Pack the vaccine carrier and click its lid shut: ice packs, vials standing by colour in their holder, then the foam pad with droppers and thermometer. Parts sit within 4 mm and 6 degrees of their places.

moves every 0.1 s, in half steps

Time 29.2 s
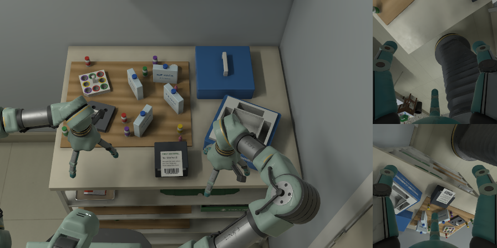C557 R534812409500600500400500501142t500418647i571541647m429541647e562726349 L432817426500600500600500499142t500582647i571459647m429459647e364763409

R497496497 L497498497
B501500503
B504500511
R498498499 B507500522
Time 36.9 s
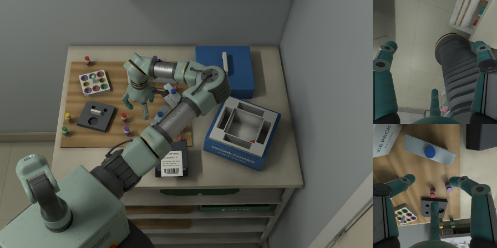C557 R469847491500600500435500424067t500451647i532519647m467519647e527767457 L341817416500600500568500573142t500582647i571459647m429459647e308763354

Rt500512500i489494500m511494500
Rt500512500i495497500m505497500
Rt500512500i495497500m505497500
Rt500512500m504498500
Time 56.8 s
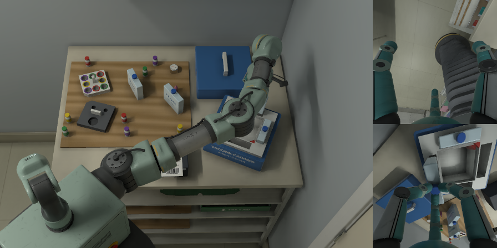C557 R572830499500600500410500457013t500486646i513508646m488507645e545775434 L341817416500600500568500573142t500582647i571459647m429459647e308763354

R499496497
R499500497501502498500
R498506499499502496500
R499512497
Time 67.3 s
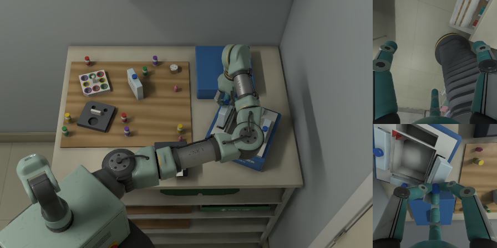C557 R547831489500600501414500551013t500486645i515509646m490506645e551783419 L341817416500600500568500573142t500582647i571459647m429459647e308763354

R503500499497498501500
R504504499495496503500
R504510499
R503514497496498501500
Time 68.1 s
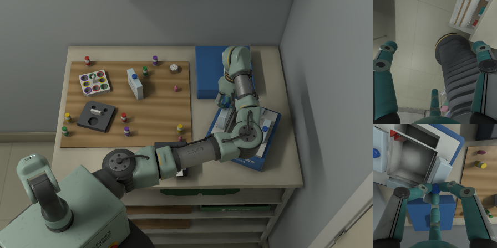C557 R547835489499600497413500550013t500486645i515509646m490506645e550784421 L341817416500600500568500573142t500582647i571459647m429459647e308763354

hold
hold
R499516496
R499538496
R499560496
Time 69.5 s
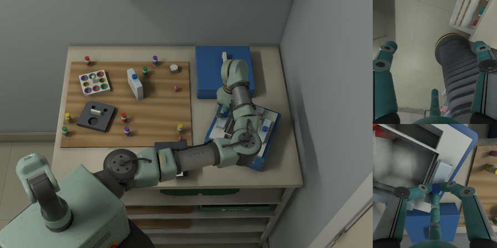C557 R547851489499600498413500550013t500486645i515509646m490507645e550794420 L341817416500600500568500573142t500582647i571459647m429459647e308763354

R501494498t500505498i492495496m507497497
Rt500499500i501500500m499500500
R499488497t500498500i501501500m498501500
R496476499t500497500i502501500m498502500
R486462504t500497499i503502499m497502499
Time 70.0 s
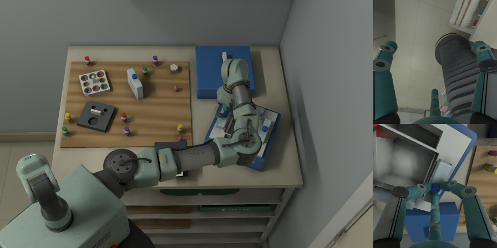C557 R547849489499600498413500550018t500483646i517510647m488508646e550793420 L341817416500600500568500573142t500582647i571459647m429459647e308763354

R461460516t500494500i504502500m493504500
R430466533500498500500i503501500m493503500
R404480546m494502501
R393490553e472506575
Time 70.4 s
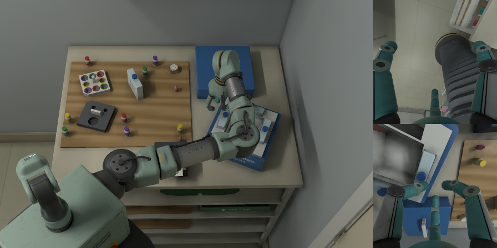C557 R537844494499600498413500549029t500477646i520512646m481511646e549790426 L341817416500600500568500573142t500582647i571459647m429459647e308763354

R388498555502498501500m498501501e467514578
R388500555502496501500t500499501e462514580
R388496555e457502583
R389498553503496499500e453496583
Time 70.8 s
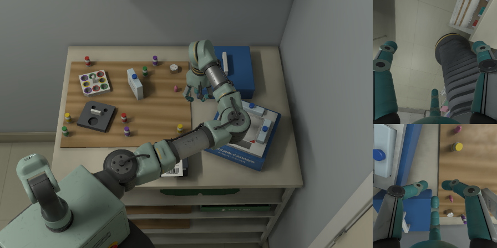C557 R518844505499600498412500548031t500476647i520512646m480512646e543792440 L341817416500600500568500573142t500582647i571459647m429459647e308763354

R387498553e446498585
R387498554503496499500
R387498554
R388500555502496501500
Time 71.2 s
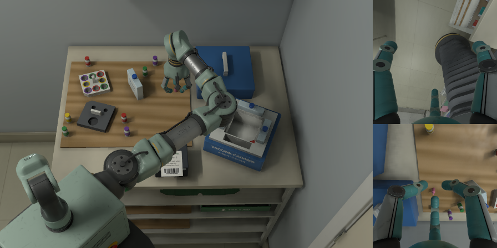C557 R498844515500600499411501546032t500476647i520512646m480512646e533791454 L341817416500600500568500573142t500582647i571459647m429459647e308763354

R389498553
R389498553502496501500
R389498553
R392498552
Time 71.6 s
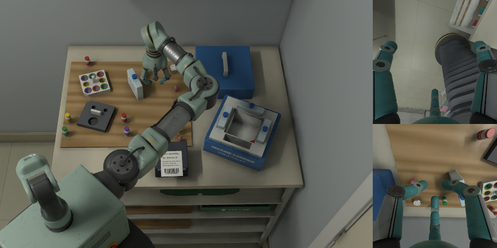C557 R478845525500600499410500544032t500476647i520512646m480512646e520787467 L341817416500600500568500573142t500582647i571459647m429459647e308763354

R400500546503498499500
R413502540
R435506529
R458510519
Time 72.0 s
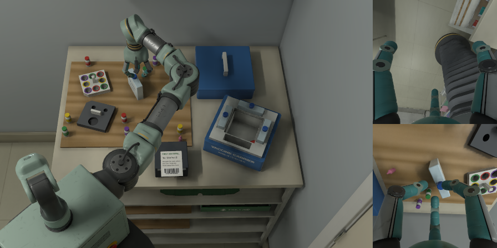C557 R462846533501600500410501544032t500476647i520512646m480512646e506786477 L341817416500600500568500573142t500582647i571459647m429459647e308763354

R478506507
hold
hold
hold
hold
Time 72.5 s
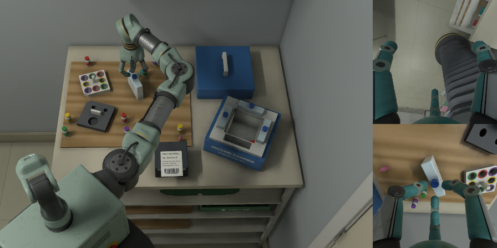C557 R460847534500600500410500544032t500476647i520512646m480512646e503786478 L341817416500600500568500573142t500582647i571459647m429459647e308763354

R501500498
R503504499499498502500
R503508499
R503512499
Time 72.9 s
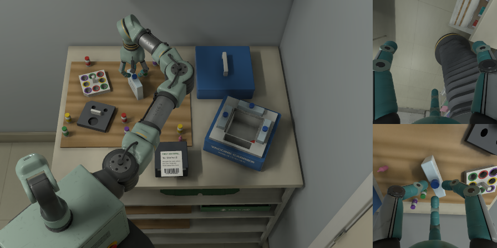C557 R460848534500600500410500543032t500476647i520512646m480512646e503786478 L341817416500600500568500573142t500582647i571459647m429459647e308763354

R501518496
R499522496
R499522496e492500504 Le501504504
R499516497
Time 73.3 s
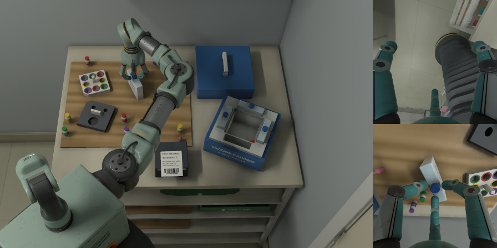C557 R460853534500600500410500543032t500476647i520512646m480512646e503787478 L341817416500600500568500573142t500582647i571459647m429459647e308763354

R501508498
hold
hold
hold
Rt500506499i496498500m504497500
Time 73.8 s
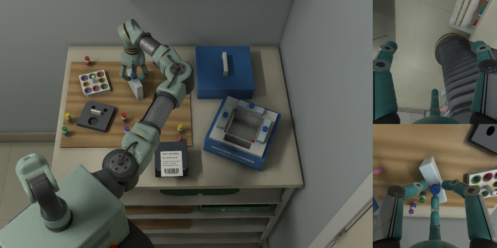C557 R460854535500600500410500543031t500476647i520512646m480512646e503787478 L341817416500600500568500573142t500582647i571459647m429459647e308764354

hold
R499498496t500501499
R499498496t500498500i496498500m504498500
Ri501500500m504498500
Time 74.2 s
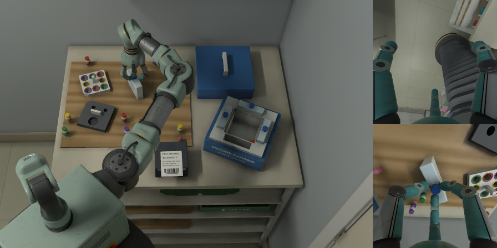C557 R460854535500600500410500543024t500478646i516510647m484509646e503787478 L341817416500600500568500573142t500582647i571459647m429459647e308764354

Ri501500500m504498500
Rm504498500
Rm504498500
Rt500501500i499500500m501500500
Rt500509496i488494494m510494494
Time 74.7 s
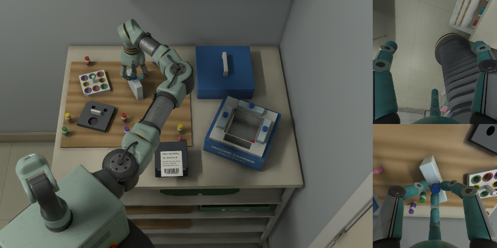C557 R460854535500600500410500543021t500478647i517510646m488507646e503787478 L341817416500600500568500573142t500582647i571459647m429459647e308764354

Rt500518492i478488487m520489486
R499496496t500523488i473484481m526485480
R499492497t500519490i476486483m524487482
hold
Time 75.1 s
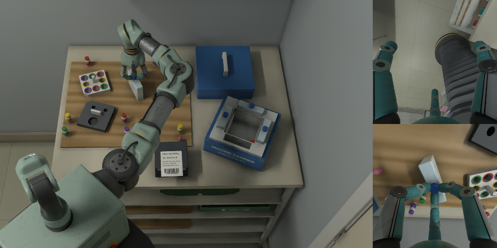C557 R460854534500600500410500543013t500483645i513508644m491505644e503787478 L341817416500600500568500573142t500582647i571459647m429459647e308764354

Rm522487483
Ri477485483
R501494496
hold
R504488495
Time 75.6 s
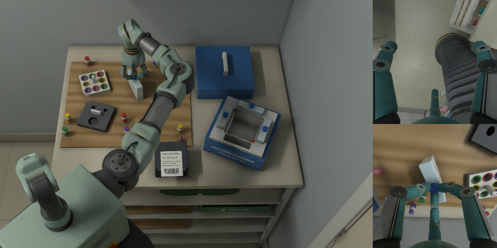C557 R460854535500600500410500543013t500482645i513508644m491505644e503787478 L341817416500600500568500573142t500582647i571459647m429459647e308764354

R507472492
R521456482500498500500
R546444463500494500500
R574444443500488500500
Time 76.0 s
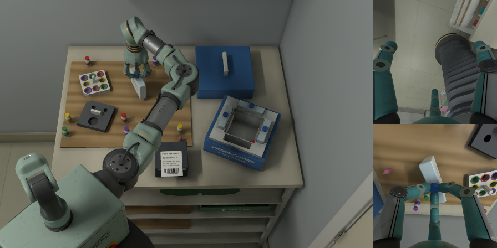C557 R465847531500600500409500541013t500482645i513508644m491505644e507786476 L341817416500600500568500573142t500582647i571459647m429459647e308764354

R594450428500484500500
R602456423500482500500
R603460421500480500500
R603462421500480500500
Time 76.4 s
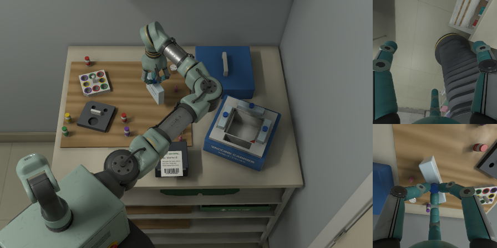C557 R482840518499600500405499531013t500482645i513508644m491505644e524788464 L341817416500600500568500573142t500582647i571459647m429459647e308764354

R603462421499478497500e573522421
R605462421499476497500
R603460421498476499500
R605462421498476499500
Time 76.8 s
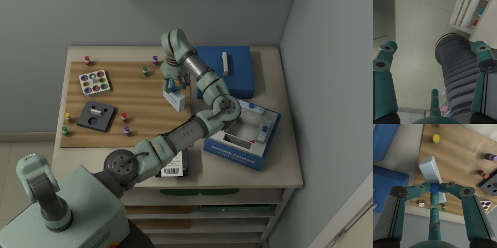C557 R501834505499600500401499517013t500482645i513508644m491505644e537791449 L341817416500600500568500573142t500582647i571459647m429459647e308764354

R605462421500474500500
R605462421501474498500e550484407
R605460421500474500500t500519489i478484483m522488484e544478407
R603460421498476499500e538474405 Le501498503
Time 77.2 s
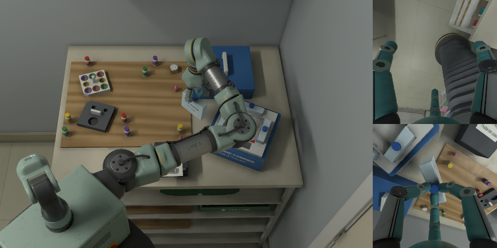C557 R519828492499600500400499502013t500482645i513508644m491505644e547789432 L341817416500600500568500573142t500582647i571459647m429459647e308764354

R605460421498476499500
R605464420499476497500
R605464420501478498500
R605470420500478500500
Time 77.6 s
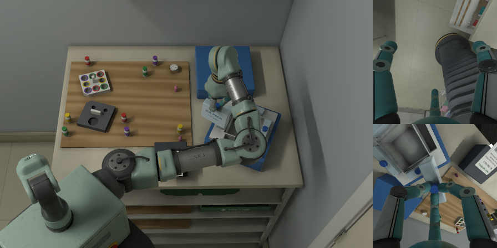C557 R537822478500600500401500488013t500483645i513508644m491505644e552782414 L341817416500600500568500573142t500582647i571459647m429459647e308763354

R605482420500480500500e510474408
R600500424500482500500e506488420
R585524436500486500500e505514436
R563540452500490500500e503526453
